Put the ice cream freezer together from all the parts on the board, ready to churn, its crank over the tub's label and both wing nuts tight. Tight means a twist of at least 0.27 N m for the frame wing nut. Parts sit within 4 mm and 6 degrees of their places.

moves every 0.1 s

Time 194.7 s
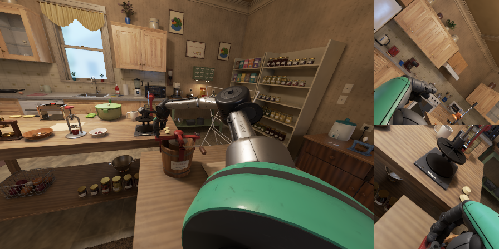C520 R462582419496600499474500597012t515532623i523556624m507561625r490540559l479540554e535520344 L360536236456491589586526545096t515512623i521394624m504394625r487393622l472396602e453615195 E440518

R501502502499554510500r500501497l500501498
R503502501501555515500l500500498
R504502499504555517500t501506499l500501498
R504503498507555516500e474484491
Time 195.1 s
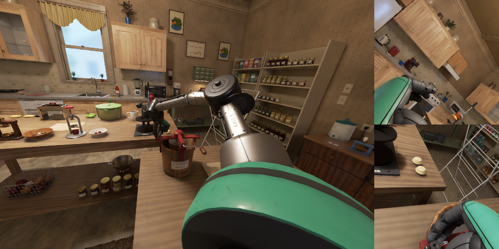C520 R463582419478597512549500587011t517533624i523557624m506561625r490541557l479541551e526513341 L360536236456491589586526545096t515512623i521394624m504394625r487393622l472396602e454615195 E440518

R502503497509556511500i500499500r499501499l500501499e467496495
R500502497508557506500i500498499m500495498e461514501
R500502498504543503500
R500503499501521501500t498507498r500501499e487509501
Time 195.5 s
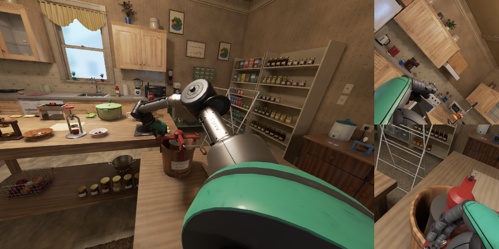C520 R464582419486593535593500538011t517532624i524556624m506560625r490542556l478542551e510517341 L360536236456491589586525545096t515512623i521394624m504394625r487393622l472396602e454615195 E440518

hold
hold
Rm500496499r500501500
R501501499500498500500t499504499i500499500m500498500
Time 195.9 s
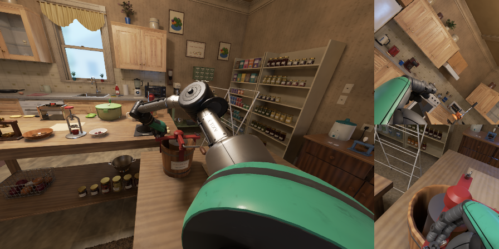C520 R463582419486593535593500536012t517532624i524556624m506560625r490543556l478542551e509519341 L360536236456491589586526545096t515512623i521394624m504394625r487393622l472396602e454616195 E440518

R502499498500494500500t500501500i500501500m500501500r500499500
R502496499499485500500t500499500r500499500
R501492501497474499500t499499500i500502500m500502500
R499488503494461496500t499499500i500502500m500503500
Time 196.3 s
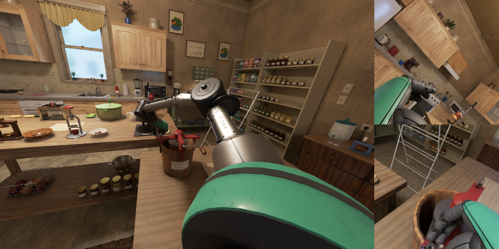C520 R464579419479594528581500559015t517530624i524558624m506561625r490542556l478542551e517516342 L360536236456491589586526545096t515512623i521394624m504394625r487393622l472396602e454616195 E440518

R497489504492450491500t499497500i500506501m500505500r500500501l500499501
R494494504491446487500t499491500i500512501m500510500r500499502
R493499504493446483500t498487500i500516501m500514500r500499506l500499504
R493501503497445483500t499490500r500499504l501497505
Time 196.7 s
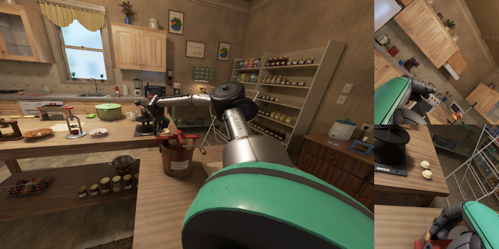C520 R462577419488599502518500598039t516519625i524573625m506574625r490541560l478540554e530517343 L360536236456491589586526545096t515512623i521394624m504394625r487393622l472396602e453616195 E440518

R493501502499445485500t499495500i500507500l501499506
R496501501501446490500r500501504
R498501500503447494500l500501503
R498501500505448495500l500500502
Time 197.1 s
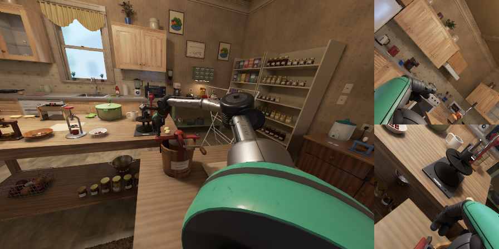C520 R462577418502600501444500583046t515516625i524577625m506577625r490542564l479540559e538524345 L360536236456491589586526545096t515512623i521394624m504394625r487393622l472396602e454616195 E440518

R498501499508448493500r500500502
R498502498513447492500r500499501
R499503497517446492500
R500505498517447495500r500499501
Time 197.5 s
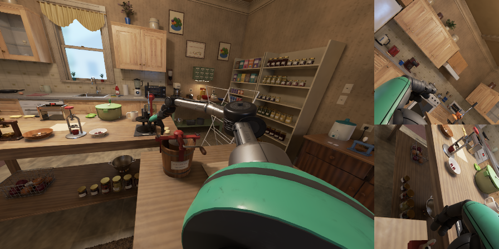C520 R462577418505597524402500522046t515516625i524577625m506578625r490541565l479539560e542530346 L360536236456491589586526545096t515512623i521394624m504394625r487393622l472396602e454616195 E440518

R502508499515449498500
R503512501511455501500
R502515502506465502500
R500513502502477501500
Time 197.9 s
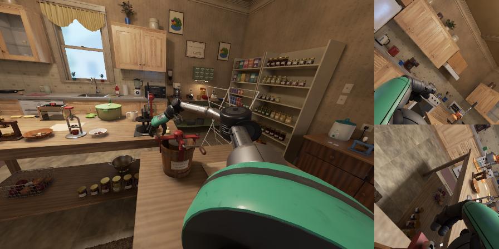C520 R463581418487593535406500465046t515516625i524577625m506578625r490540566l479539560e540534347 L360536236456491589586526545096t515512623i521394624m504394625r487393622l472396602e453616195 E440518

R498508501
R498503501500497500500
hold
hold
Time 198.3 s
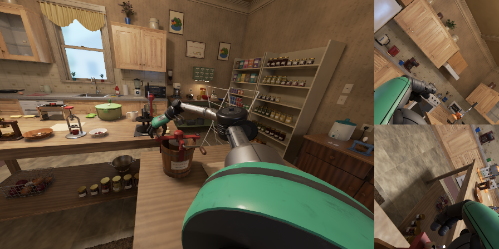C520 R463582418485593535408500460046t515516625i524577625m506578625r490540566l479539560e537535347 L360536236456491589586526545096t515512623i521394624m504394625r487393622l472396602e454616195 E440518

hold
hold
hold
R499502502
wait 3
R498502502t500506500i500495500m500494500
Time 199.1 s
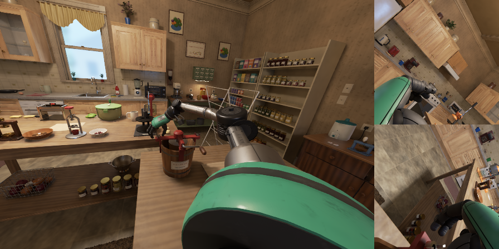C520 R463582418485593534408500460046t515517625i524577625m506577625r490540566l479539560e537535347 L360536236456491589586526545096t515512623i521394624m504394625r487393622l472396602e454616195 E440518

R497502503t500512500i500489500m500489500
Rt500512500i500488500m500488500
R498502502500503499500t500512500i500488500m500488500
R497502502497519499500t500502499i500499499m500498499
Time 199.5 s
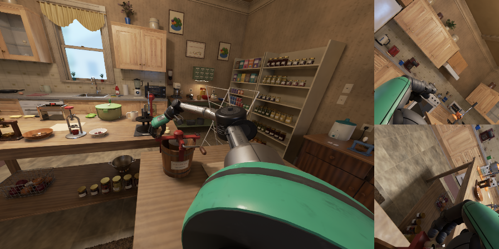C520 R462582419487593535407501464018t515530625i524563625m506563626r490540566l479539560e537534347 L360536236456491589586526545096t515512623i521394624m504394625r487393622l472396602e454616195 E440518

R495501501494536499500t500506498i499498499m500498499r500500498l500500498
R494501502490547499500t501506498r500500497l501500497
R495500503485551501500t502507498m499496499
R495500504483553505500i500499500r500500497l501501497
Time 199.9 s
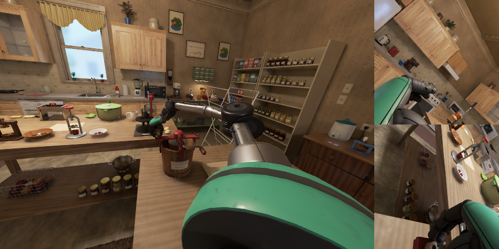C520 R462582419506598520404500530019t514530624i523562624m506565625r490540563l479539557e540531346 L360536236456491589586526545096t515512623i521394624m504394625r487393622l472396602e453616195 E440518

R496501505483555508500t502508498i500498500m500495498r500500497
R498501505487554509500l500500498e494475494
R498501504492552507500m500497499r500500497l500500498e490471492
R499501503495551506500l500500498e485470491
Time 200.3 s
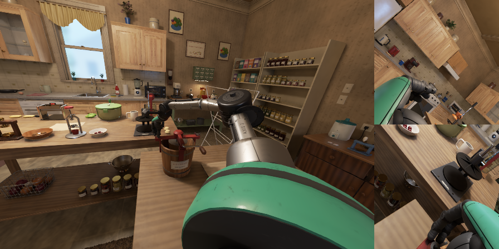C520 R462582419501600500451500587016t514531624i523560624m506563624r491540560l479540554e537522344 L360535236456491589586526545096t515512623i521394624m504394625r487393622l472396602e453616195 E440518

R499501503497552507500m500497500r500501497l500501498
R501501503498554509500t503507499l500501498
R502501502500555513500i500499500r499501498
R503502500503555516500t503507499m499497499r499501499l500501499
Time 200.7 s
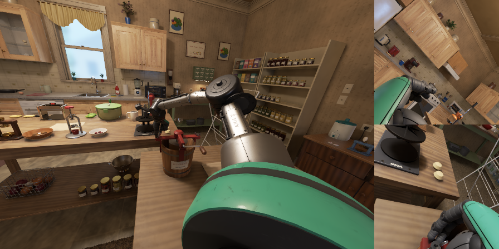C520 R462582419484599504524500597014t514532624i523560624m507562625r490541557l479541552e527513341 L360536236456491589586526545096t515512623i521394624m504394625r487393622l472396602e454615195 E440518

R503502499507555516500i500498500m499496499l500501499
R503502498508555513500r500501499e477498497
R502502498508556508500t501507498r500501499e469512502
R501503498506551504500t500508498i500498500m500495499r500502499e465519503
